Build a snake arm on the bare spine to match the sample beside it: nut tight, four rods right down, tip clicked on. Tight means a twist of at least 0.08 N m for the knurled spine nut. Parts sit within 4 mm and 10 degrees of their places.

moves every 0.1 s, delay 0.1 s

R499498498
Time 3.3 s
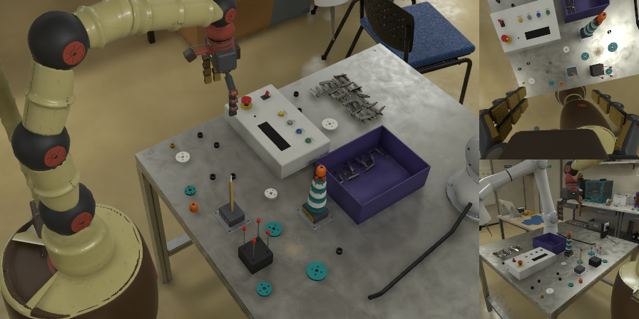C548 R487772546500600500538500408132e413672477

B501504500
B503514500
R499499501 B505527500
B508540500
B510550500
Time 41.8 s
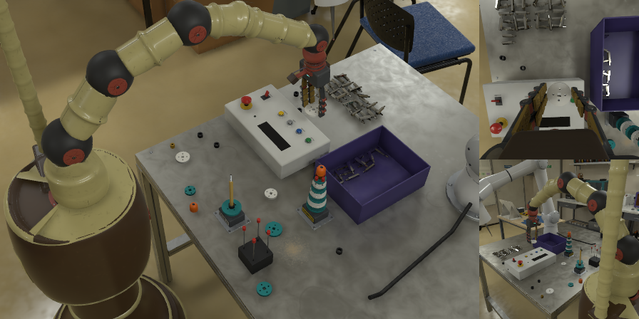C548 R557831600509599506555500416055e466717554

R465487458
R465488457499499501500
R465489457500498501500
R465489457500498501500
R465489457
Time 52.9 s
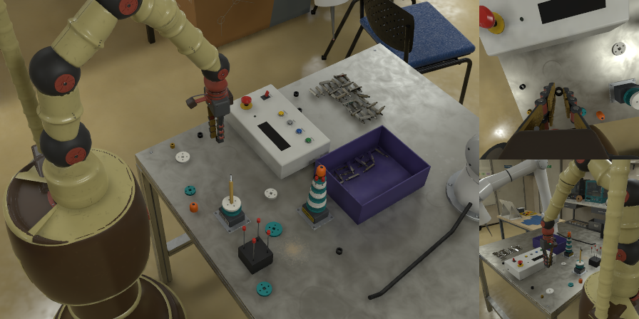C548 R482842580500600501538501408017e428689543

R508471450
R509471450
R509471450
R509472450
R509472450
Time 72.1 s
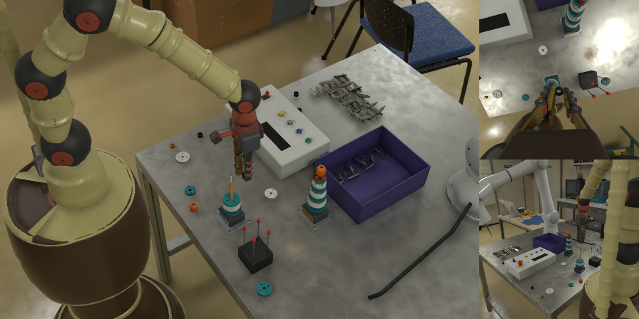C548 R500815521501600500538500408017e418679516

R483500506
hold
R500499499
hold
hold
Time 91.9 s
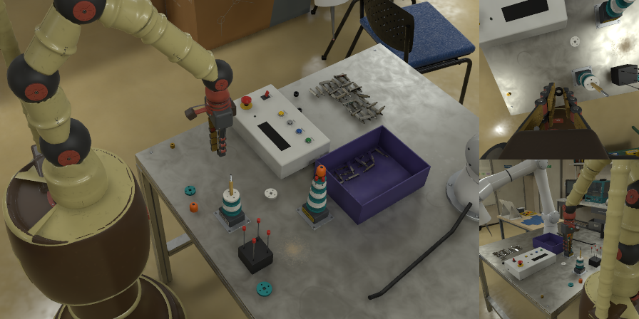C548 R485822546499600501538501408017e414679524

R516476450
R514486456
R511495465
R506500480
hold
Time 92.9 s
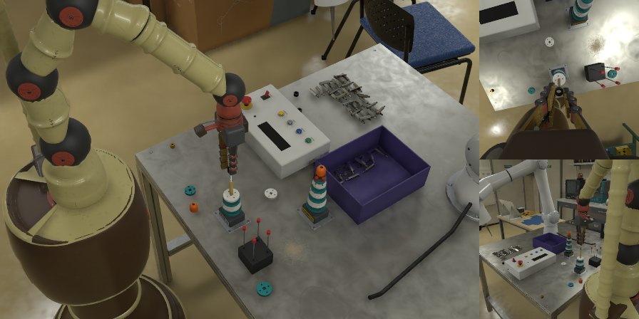C548 R492815524499600500538500408017e412677517

hold
R499499499
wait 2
R499503500
R499507499
R499510499
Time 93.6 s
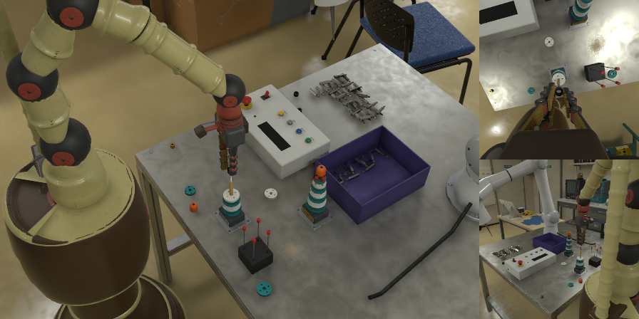C548 R492815524499600500538500408017e413677517

R499511499
R499515500
R499521500
R499527499
R499530499
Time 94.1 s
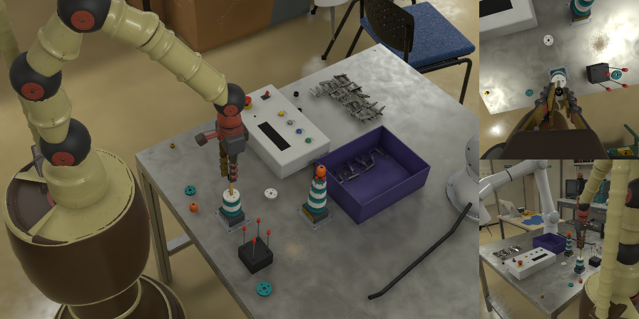C548 R492824524499600500538500408017e419680517

R499531499
R499530499500499499514
R499521499
R499511499
hold
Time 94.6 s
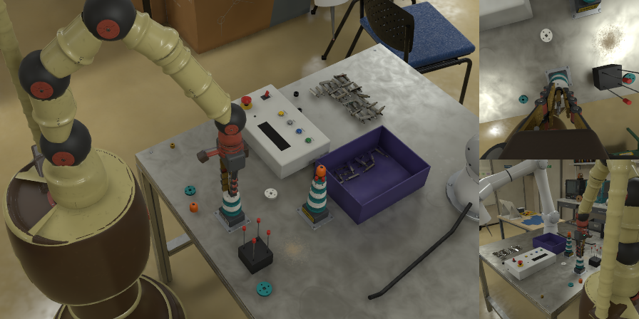C548 R492839524499600500539500408017e429686518

R498500499
hold
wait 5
R499498500
hold
hold
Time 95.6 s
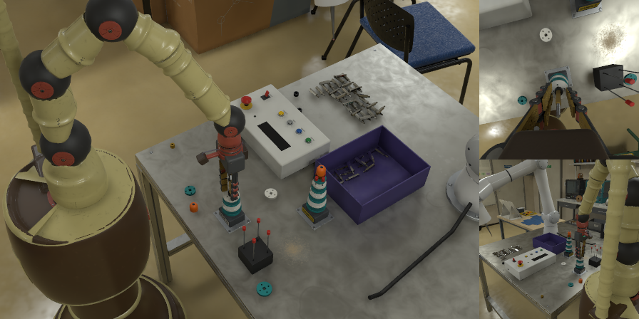C548 R491840524499600500539500408031e430686518

hold
R499483500
R499467500
R499453500
R499447499500499500500
R502445495500498500500
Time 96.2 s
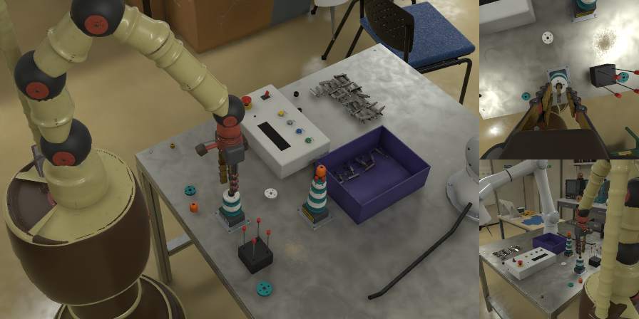C548 R491829524500600500539500408031e421681517

R504448488500498501529
R509459474500498501500
R515471461
R518488452500498500500
R519500448
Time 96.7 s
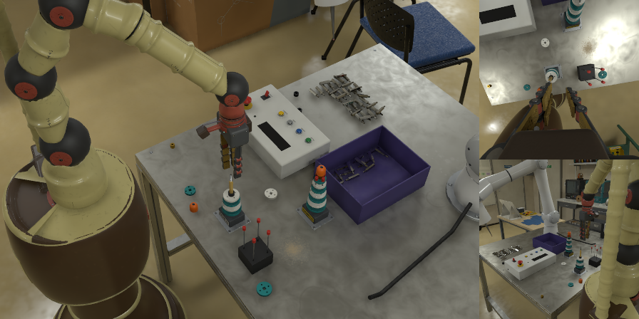C548 R495806514500600500542500409031e410675514

R518508447499499500500
R518509448499499500500
R518511449499498500500
R518513450
R517518451498499499500
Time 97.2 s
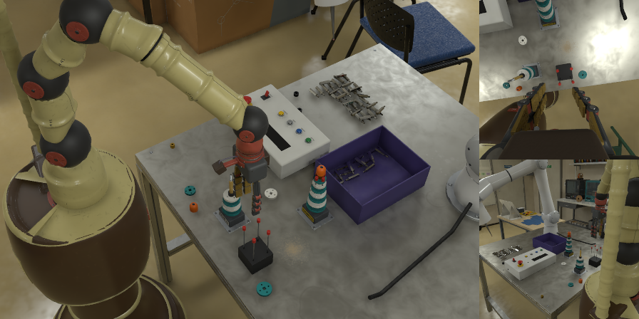C548 R505809487499600502545502411060e422679506

R516523454498498499500
R513531459
R511539467499498499500
R507546478499498499500
R503551488
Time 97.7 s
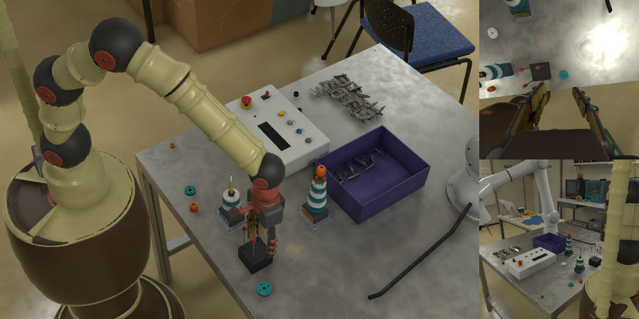C548 R513824465499600501547502412060e437688494

R500553495499499499500
R498554499499498499500
R499553500499498499500
R499551501
R499541501
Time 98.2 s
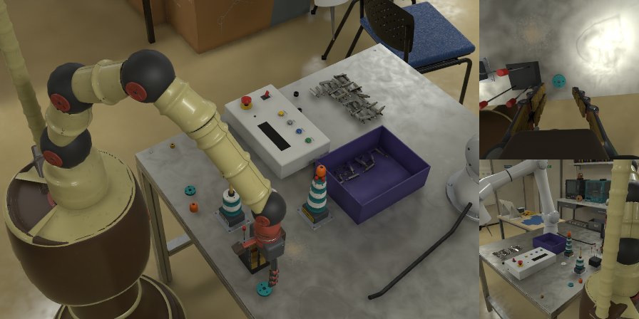C548 R514853461499600501550501413060e452703487

R498530500499499499500
R498514500
hold
R499498501
hold
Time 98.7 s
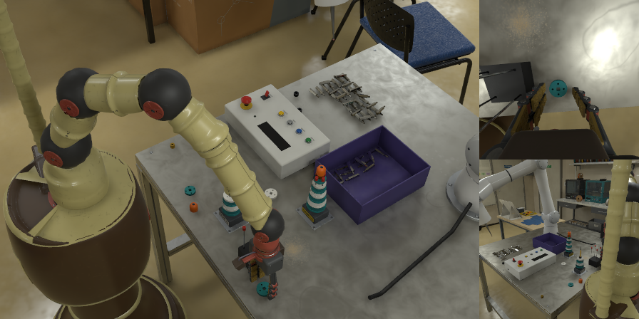C548 R514866461499600500551500414060e458711484

hold
hold
R499502501
R499506502500500500479
R499507502
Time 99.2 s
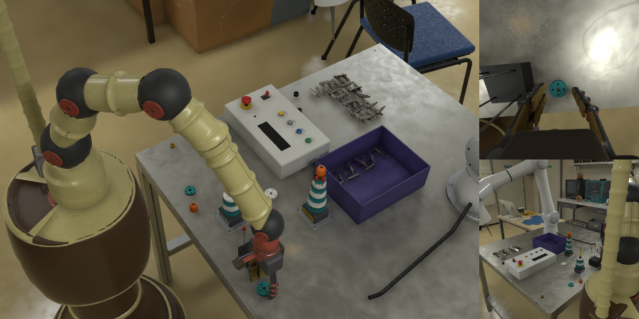C548 R514867461500600500551500414060e458711484

R500506500
hold
hold
hold
hold
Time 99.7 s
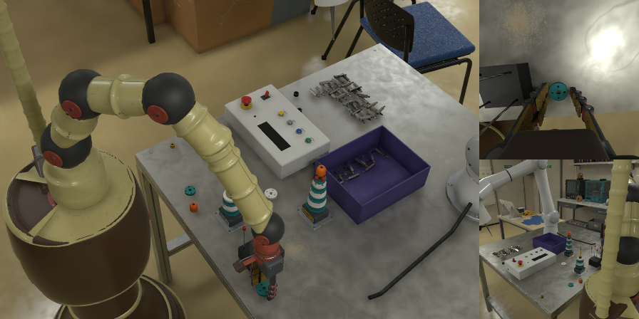C548 R514870462499600500551501414044e460713484

hold
hold
R499499501500500500495
hold
R499499502
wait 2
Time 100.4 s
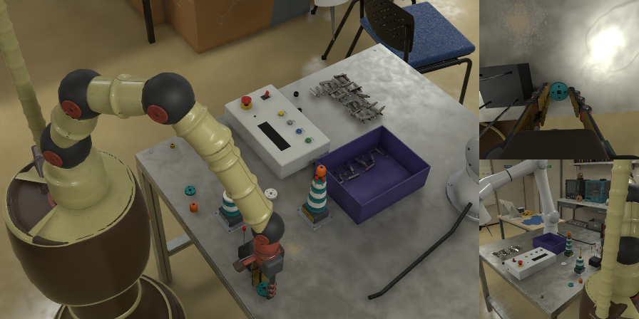C548 R514870462499600500551501414043e460713484

hold
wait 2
R498485501
R498469501
R499454500
R498449501
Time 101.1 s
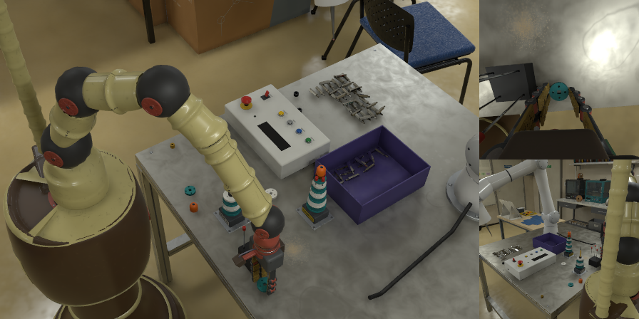C548 R514862462500600500551500414042e457709485

R499446501
R499447503500499500500
R498447505
R496447509
R494448514501499501500
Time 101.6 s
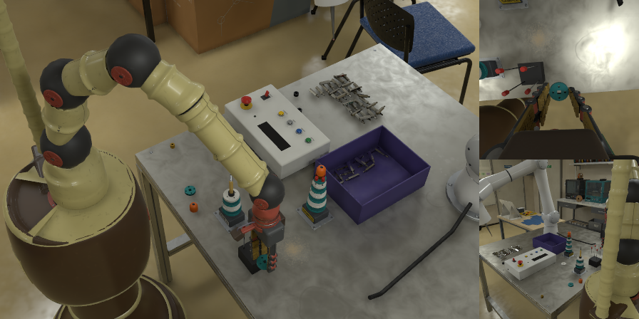C548 R514835464500600500551499414042e443694491

R492451519
R489456527
R486462534500499501500
R483474541
R482484546
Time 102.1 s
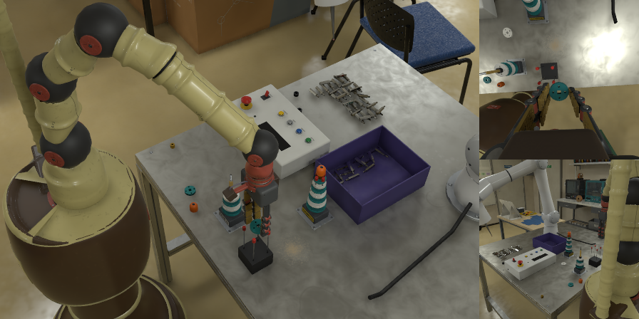C548 R509812477500600499553500415042e428682501

R481494548501499500500
R481501549
R480505549
R481507549501499500500
R481507549
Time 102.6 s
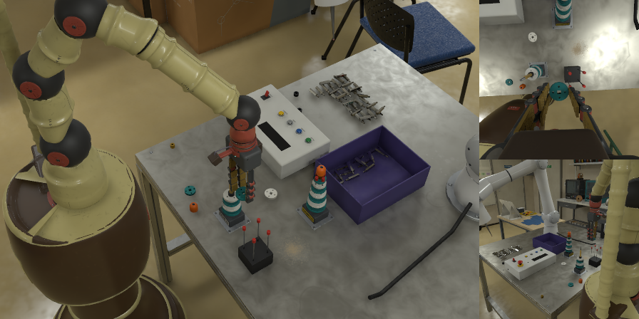C548 R500812502500600499554499416042e417678510

R481507547
R483506541
R486505533501499501500
R492503519
hold
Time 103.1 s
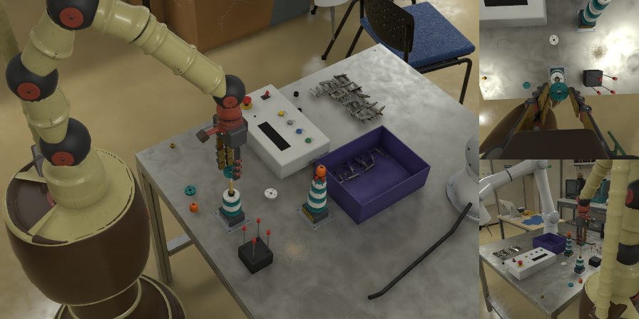C548 R491815524499600499555499416042e413677516

R500499500
hold
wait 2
R499499499
R499498498
hold
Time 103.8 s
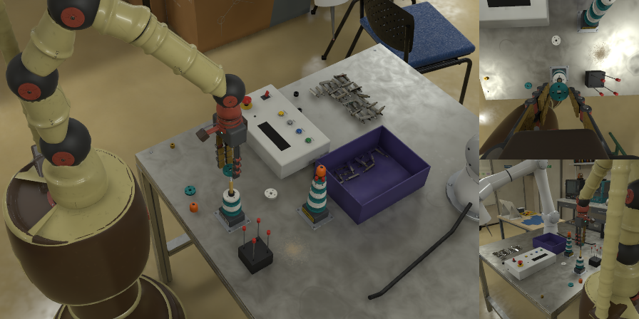C548 R491816524499600500555500416042e413677517

hold
hold
R500502500500501500500
R499506499
R499508499
R499508499
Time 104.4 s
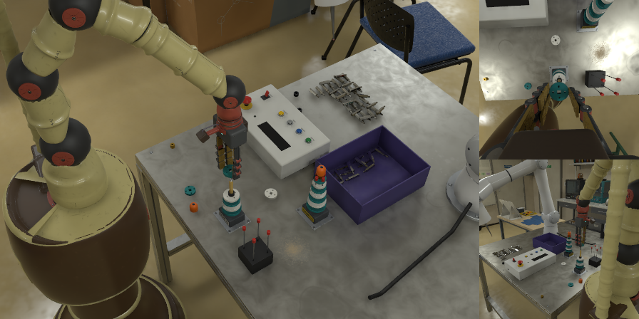C548 R492817524499600500554500416042e414678517

R499509500
R499511500501501499500
R499513499
R499514499
R499517499
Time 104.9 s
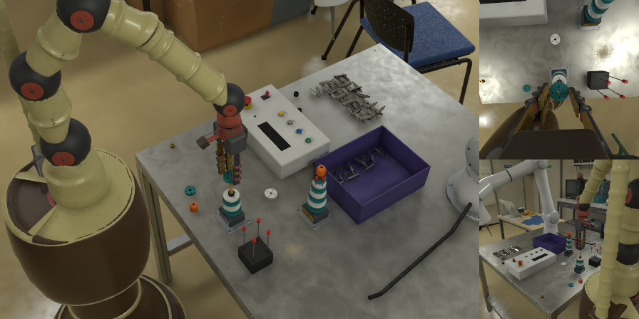C548 R492823524500600500553501415042e418679517

R499521500
R499525500
R499525499500500500513
R499519499
R499510499
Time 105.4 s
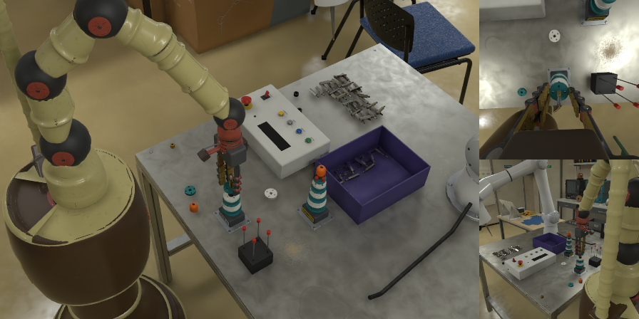C548 R491835524499600500553501415042e426684518

hold
hold
R499499500
hold
hold
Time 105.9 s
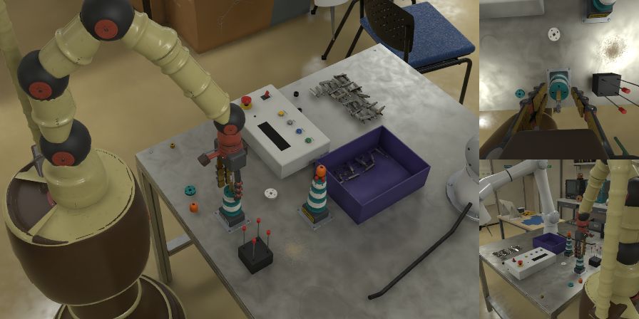C548 R491838524499600500553501415056e428685518

hold
R499482499
R499465500
R501451504
R504449511500500500479
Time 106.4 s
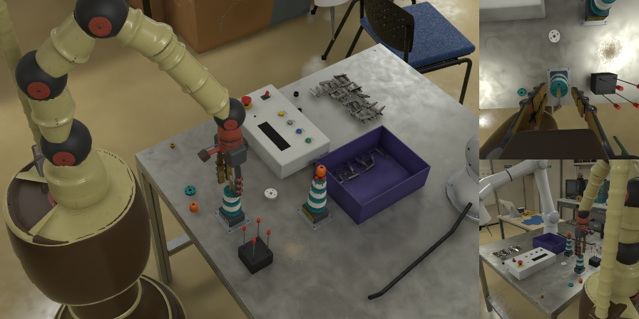C548 R492832524500600501553501415056e423682518

R513460525500501500500
R520477539
R524495547500502501500
R525507550
R523512550501502500500
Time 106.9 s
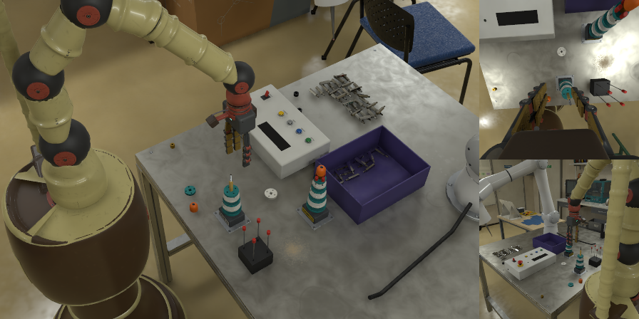C548 R499816539499600499552500414054e421680522

R523512549501502499500
R523512548501502499500
R524513549501502499500
R524513549502502499500
R524513549502502499500
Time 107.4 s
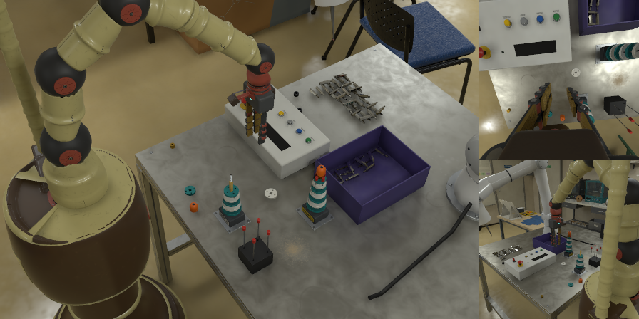C548 R513823565499600499548499413035e437688535

R524512548501502499500
R524512549501502499500
R524512549501502499500
R524513548501502499500
R525513548501502500500
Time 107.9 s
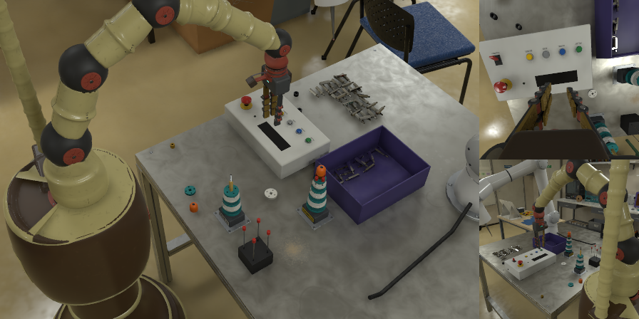C548 R526831592499600499545499411035e450701550

R525513548502502500500
R525512548502502499500
R524512548501502499500
R523512548501502499500
R523514548501502499500
